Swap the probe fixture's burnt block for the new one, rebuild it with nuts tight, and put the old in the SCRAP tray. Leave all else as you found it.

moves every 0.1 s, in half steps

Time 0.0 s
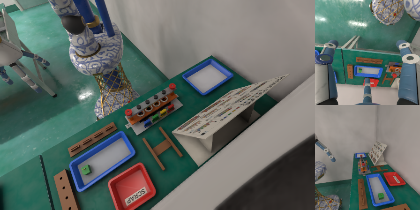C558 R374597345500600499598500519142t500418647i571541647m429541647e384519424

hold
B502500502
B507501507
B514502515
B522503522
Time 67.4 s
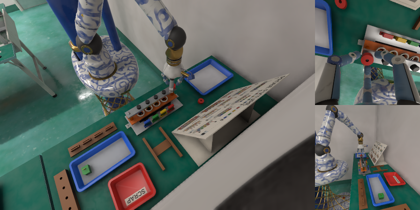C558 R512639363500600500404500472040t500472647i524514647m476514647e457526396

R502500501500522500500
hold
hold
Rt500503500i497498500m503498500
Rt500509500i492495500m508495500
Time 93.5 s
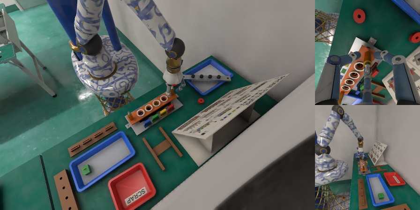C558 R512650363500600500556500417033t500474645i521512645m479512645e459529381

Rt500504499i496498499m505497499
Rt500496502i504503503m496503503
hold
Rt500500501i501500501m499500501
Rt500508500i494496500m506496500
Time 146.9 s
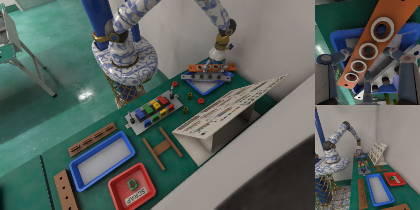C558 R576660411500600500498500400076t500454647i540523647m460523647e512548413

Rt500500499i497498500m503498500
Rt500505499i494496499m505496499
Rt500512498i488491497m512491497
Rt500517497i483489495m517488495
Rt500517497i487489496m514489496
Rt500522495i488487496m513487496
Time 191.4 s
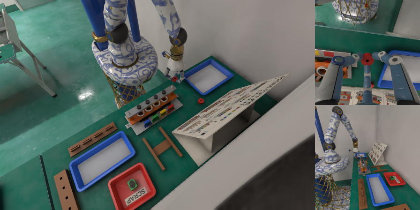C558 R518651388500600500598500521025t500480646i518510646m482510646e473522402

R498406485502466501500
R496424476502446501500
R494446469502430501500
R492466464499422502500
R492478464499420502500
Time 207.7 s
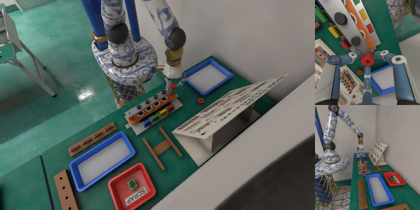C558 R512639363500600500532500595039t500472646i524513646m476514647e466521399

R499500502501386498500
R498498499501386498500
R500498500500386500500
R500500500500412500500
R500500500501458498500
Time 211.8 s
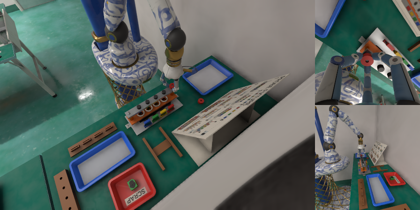C558 R512640363500600500424500435025t500479646i517510645m482510646e473521407

R500498500499610502500
R502498501499612502500
R502498501498586501500
R500498500498540499500
R500498500500510500500i491494496m511490494
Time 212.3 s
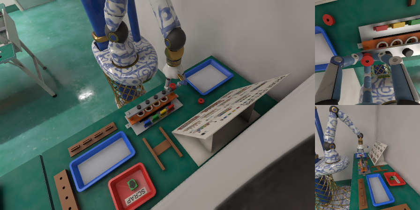C558 R512640363500600500401500510025t500479646i517510645m482510646e475521409

hold
Rt500506498i496497498m506492496
hold
Rt500505498i497497498m505494497
R502496501t500502499i499499499m502498499
R500496500500496500500t500500499i500501500m500501500
R500496500500472500500t500499500i501500500m499501500
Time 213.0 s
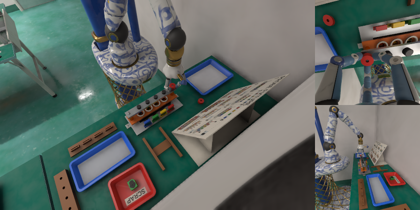C558 R512640363500600500400500509028t500478646i518511645m480511646e475521409

R500498500500444500500t500498500i501500500m499501500
R500500500501416498500t500497500i502500500m498501500
R500500500501396498500t500497500i502501500m498501500
R500500500500388500500
R498500499500386500500i503501500m498501500
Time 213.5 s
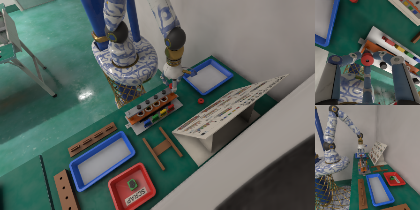C558 R512639363500600499424500435034t500474646i521512646m478512646e472521407

R500500500502386501500t500498500i503501500m498502500
R500498500502386501500t500498501i502501501
R500500500502386499500i502501501
R500500500501386498500
R500500500501386498500
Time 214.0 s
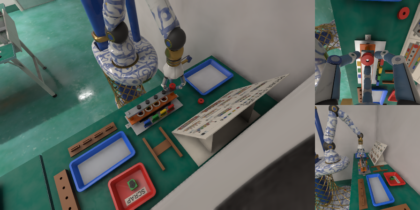C558 R512639363500600500522500402039t500472647i524514647m476514646e470521404

R500500500500386500500
R498500499500386500500
R500500500502386501500
R500500500502386501500
R500500500501386498500
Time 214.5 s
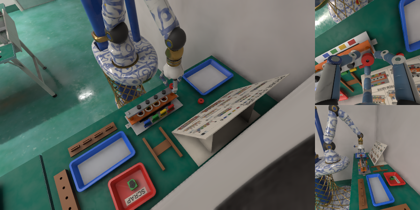C558 R512640363500600500596500473039t500472647i524514647m476514646e468521401

R500498500501386498500
R499498502500386500500e499500498
R500500500500386500500
R500500500500386500500
R498500499500386500500
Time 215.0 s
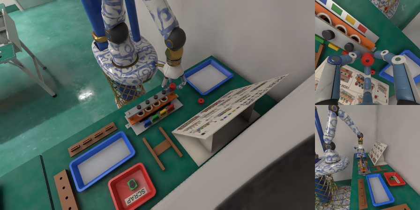C558 R512639363500600500569500572039t500472647i524514647m476514646e466520400

R500500500501386498500
R500500500502386499500
R500500500500386500500
R500500500500386500500
R498500499501394498500
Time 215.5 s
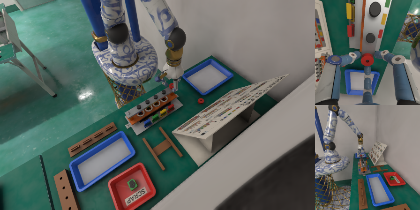C558 R512640363500600500469500595039t500472647i524514647m476514646e464521397

R498500499501434498500
R500498500500476500500
hold
R500500500
Rt500503500i498499500m502499500
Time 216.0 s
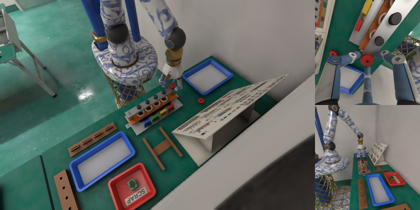C558 R512640363500600500442500582039t500472647i524514647m476514646e464521396

Rt500509500i493496500m507496500
Rt500512500i490494500m510494500
Rt500511500i490494500m510494500
Rt500502498i498499498m503498498
Rt500506495i493496495m508494494
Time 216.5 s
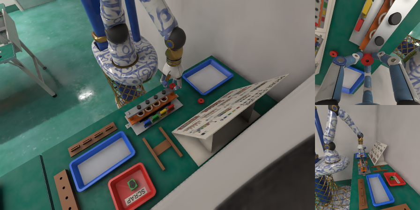C558 R512639363500600500443500582027t500478648i518510647m481512647e464521396

Rt500510493i489494492m512492491
Rt500507496i494497496m507495495
R500498500500508500500
R500498500500546500500m507495497
R500498500500588500500t500506498
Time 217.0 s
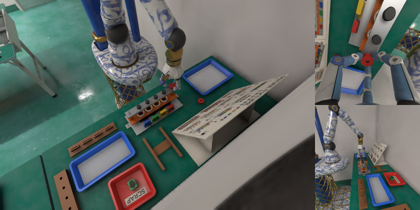C558 R512640363500600500463500593026t500479646i518510645m482512646e464521396

R500498500499606502500
R500498500499610502500t500508497i492496497m509492496
R500498500499612502500t500509496i491495496m510492495
R498498499499610502500i490494495m510491494
R498498499500610500500t500509496
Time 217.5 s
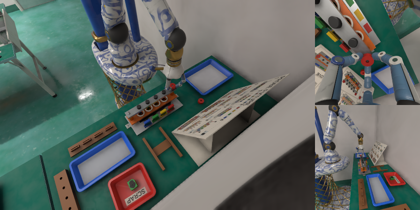C558 R512640363500600500561500579026t500479646i518510645m482512646e466521399

R498498501498610499500
R498498501499612502500
R498498499499610502500
R498498499499610502500
R498498501500612500500
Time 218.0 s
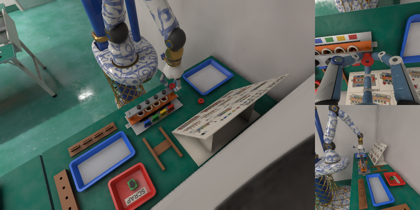C558 R512640363500600500599500486026t500479646i518510645m482511645e468520401

R498498501500612500500
R498498501499610502500
R498498501499610502500
R498498501500610500500
R498498501500610500500e508502515
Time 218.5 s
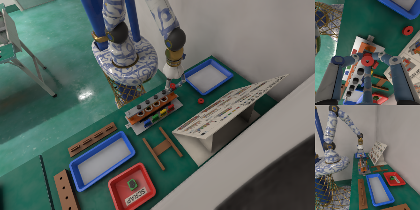C558 R512640363500600500538500407026t500479646i518510645m482511645e469520403

R498498501500610500500
R498498501499610502500
R498498501499612502500i490495495m509490494
R499498502500612500500
R498498501500610500500
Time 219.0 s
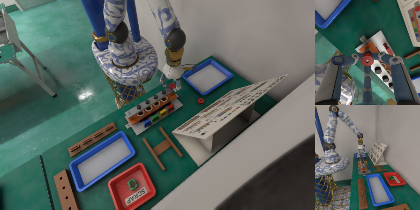C558 R512640363500600500439500421026t500479646i518510645m482511645e472521406

R498498501499610502500
R499498502499610502500
R499498502500610500500
R499498502500602500500
R499498502499566502500
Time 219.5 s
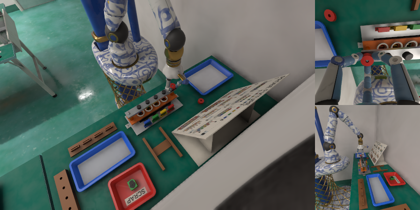C558 R512640363500600500400500506026t500479646i518510645m482510645e474521409

hold
hold
hold
R499496502500500500500t500505498i495498498m505495498
R499494502500496500500t500499500i500499500m501500500
R499496502500472500500i501500500m499500500
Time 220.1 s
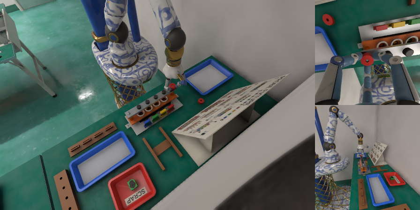C558 R512640363500600500400500507028t500477646i519510646m481511646e474521409

R500496500500444500500t500499500i501501500m499501500
R500498500501416498500t500498500i501501500m498501500
R500500500501394498500t500497500i502500499m497502500
R500500500500388500500m498501500
R498500499500386500500
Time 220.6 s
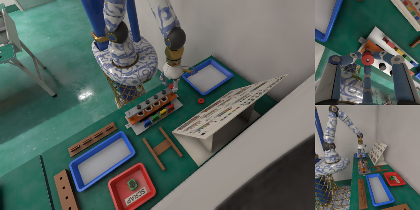C558 R512640364500600499432500427034t500474646i521512645m479512646e472521407

R500500500502386501500t500499500i501501500m499501500
R500500500502386501500
R500500500502386499500t500499500i501501501m499501500
R500500500501386498500t500499500i502501501m498501501
R500500500501386498500i502501501
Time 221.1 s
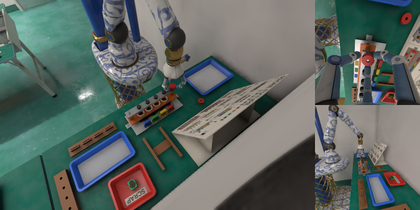C558 R512640363500600500532500405037t500473646i523513646m477513646e470521404

R500500500500386500500
R499500498502386501500t500499500
R498500499502386501500i501501500
R500500500501386498500
R502498501501386498500
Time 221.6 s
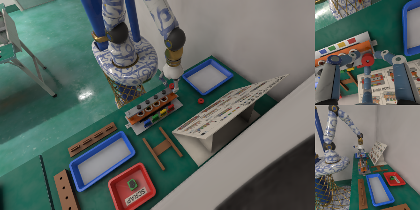C558 R512640363500600500599500484040t500472646i524514646m476514646e468521402

R500498500500386500500
R500500500500386500500
R500500500500386500500e499500496
R500500500500386500500
R500500500501386498500
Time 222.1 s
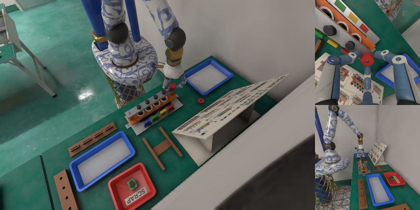C558 R512640363500600500561500579040t500472646i525514646m476514646e466521400

R498500499502386499500
R498500499500386500500
R500500500500386500500
R500500500500386500500
R500500500501394498500
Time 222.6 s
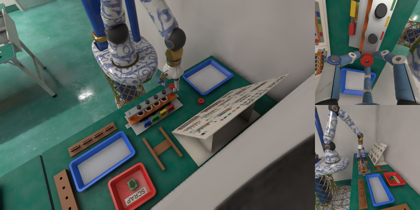C558 R512640363500600500459500591040t500472646i525514646m476514646e464521397

R500498500501434498500
R500498500500476500500
hold
hold
Rt500505500i496498500m505497500
Rt500510500i491495500m509495500
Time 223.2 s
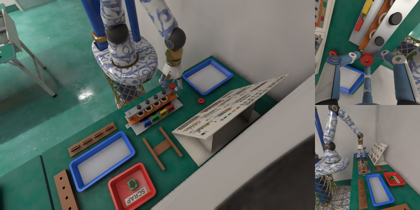C558 R512640363500600500442500581038t500473646i524514646m477513647e464521396

Rt500511500i490495500m510494500
Ri491495500m502499500
Rt500505497i494497496m509494495
Rt500513492i486491490m518489488
Rt500518489i479488485m525485483
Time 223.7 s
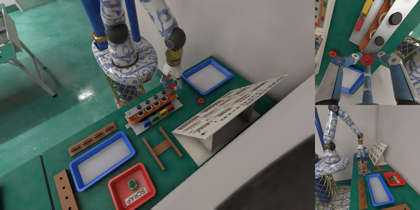C558 R512640363500600500442500582026t500479646i517510646m482511647e464521396

Rt500513494i486492492m517490490
R498498499500526500500t500512495i487493493m516490491
R498498499500570500500t500514494i485491492m518489490
R498498499500600500500t500516493i482490490m520488488
R498498499499610502500t500518491i480489488m523486486
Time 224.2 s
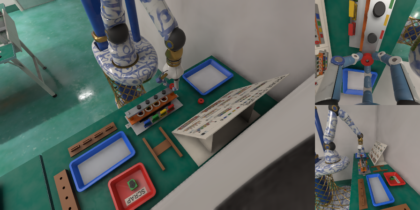C558 R512640363500600500483500599025t500479646i517510645m482510646e464521397

R498498499499612502500
R498498499499612502500
R498498499499610502500
R498498499500612500500
R498498501500610500500
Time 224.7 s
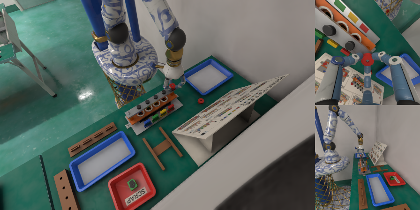C558 R512640363500600500577500564024t500480646i517510645m482510646e466521399

R498498501499610502500
R498498501499610502500
R498498501500612500500
R498498501500610500500
R498498501499610502500
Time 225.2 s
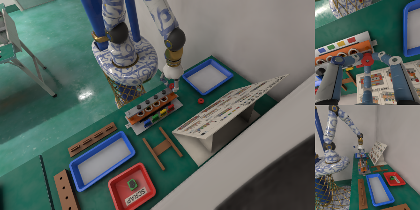C558 R512640363501600500594499466024t500480645i518510645m483510646e468521402

R499498502501610502500e513502514
R499498502500610500500
R499498502500612500500
R499498502500612500500
R499498502499610502500
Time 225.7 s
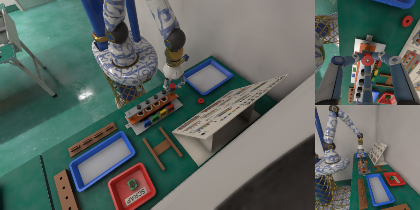C558 R512640363500600500518500402024t500480645i518510645m483511646e471521405

R500498500499610502500
R500498500500610500500
R500498500500610500500t500517492i478490488m521485486
R500498500499610502500
R500498500499610502500t500514493i480493490m517486489
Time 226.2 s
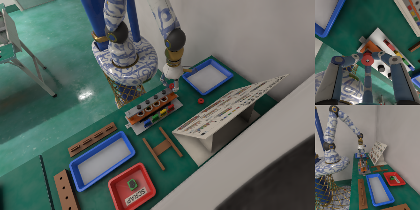C558 R512640363500600500424500435024t500479646i519509645m484511646e473521407

R500498500498610499500t500511495i484496493m513488492
R500498500498612499500t500513494i481495491m514486490
R501498498499612502500t500516492i478494489m516485488
R498500499499612502500t500517491i475496487m517482486
R499498502499586502500i475501489m516478487
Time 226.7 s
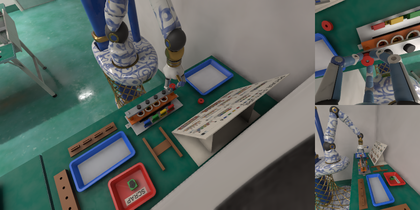C558 R512640363500600500405500532024t500480645i520502644m488515645e476522410

R498498499500544500500t500516492i474504489m513475487
R498498499i473506489m512473487
R499498502500494500500
Ri473508489m511471486
Rt501516492i472509489m511471486
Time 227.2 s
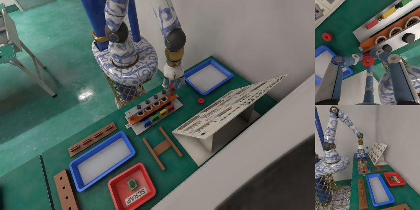C558 R512640363500600500411500546024t500481645i520502644m487515645e476522410

hold
Rt501516492i472509489m511470485
Rt500509496i484503494m509484492
R499498502t500501500i499500500m501498500
R499496502t500499500i501500500m500501500
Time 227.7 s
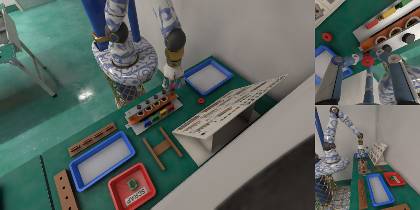C558 R512640363500600500411500546025t500480645i520502645m487516645e476522410

Rt500499500i501501500m499500500
R500488500t500498500i501502500m498500500
R500472500i501502500m497500500
R504456499500490500500t500492500i505507500m490502500
R515446498500470500500i505510501m490501501
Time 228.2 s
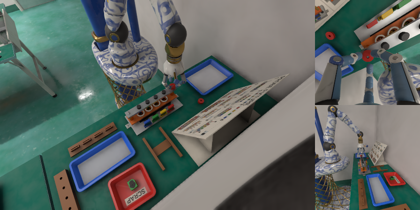C558 R513634363500600500410500543033t500476646i524505645m483517646e472520412

R526454495500448500500t500494501i503509501m491500501
R537478494500430500500i501506501m495498501
R541500493500420500500i500503501
R544510492500416500500
R541514493502416501500i500501500
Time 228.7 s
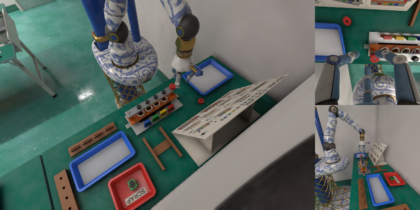C558 R522629362500600500402500480045t500470647i527515647m474516647e475522410

R541516493502416499500i500501500
R541516493501418498500t500499500
R541516493501418498500
R542516491501416498500
R542516491501418498500
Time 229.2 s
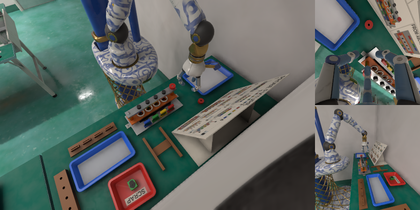C558 R534634360499600500445500416046t500469647i527515647m474516647e484526404

R541516493501418498500
R541520493501416498500
R541526493501416498500
R541536493501418498500
R540552493501422498500
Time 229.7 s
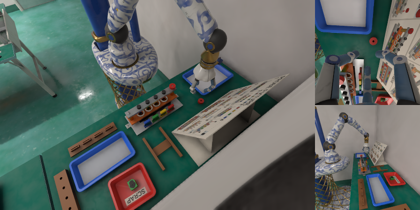C558 R545641358499600500521500402046t500469647i527515647m473516647e491533397

R535570493501432498500
R526574497501448498500
R513560499501472498500
R502538499501490498500
hold
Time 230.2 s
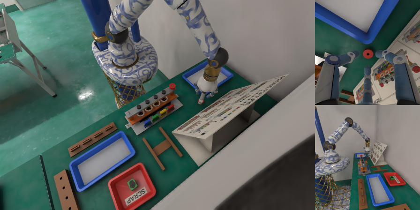C558 R551657357499600500557501418046t500469647i527515647m473516647e499542390

R500502500
hold
hold
R500514500t500501500i499500500m501499500
R501530498
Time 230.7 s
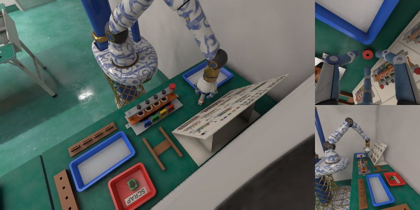C558 R551658356500600500557500418046t500469647i527515647m474515647e500542389

R501536498
R501532498
R498518499
hold
hold
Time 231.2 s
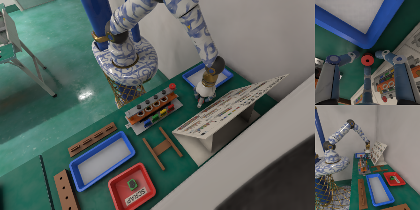C558 R551665356500600500557500418044t500470647i526515646m474515647e502546388

hold
R500500500t500503500i498498500m503499500
Rt500508500i493496500m508496500
Rt500512500i490494500m511494500
Rt500512500i490494500m511493500
Rt500502499i498498499m503498499
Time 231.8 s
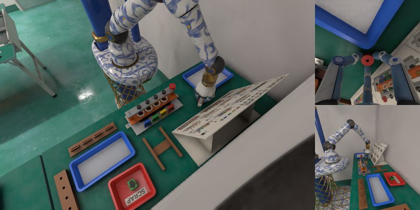C558 R551665356500600500557500418027t500479647i519511647m482511648e502546388

Rt500504497i493496496m507496496
Rt500509495i488493493m512493492
Rt500511495i486493493m513492492
R500496500
R500478500i488493494m512493494
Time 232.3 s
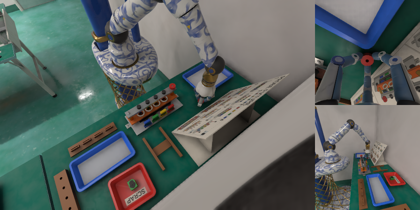C558 R551665356500600500557500418025t500479646i518511646m483510646e502546388

R498458499t500508496i490494495m509494495
R490432497500494500500t500507497i492495496m507495496
R477416493500482500500
R453418484500464500500i491495496m508494496
R430430476500446500500t500508497i490494495m510493495
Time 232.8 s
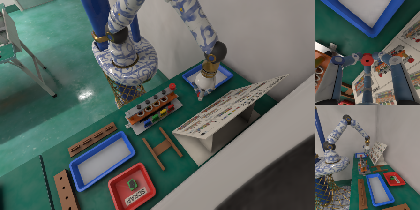C558 R546647355500600500568499427026t500479646i518511646m483510646e492535390

R413448471502432501500t500509496i488493494m511493494
R404462470502426501500t500510496m512492494
R401472469500422500500
R399480467499422502500
R397484466501422502500
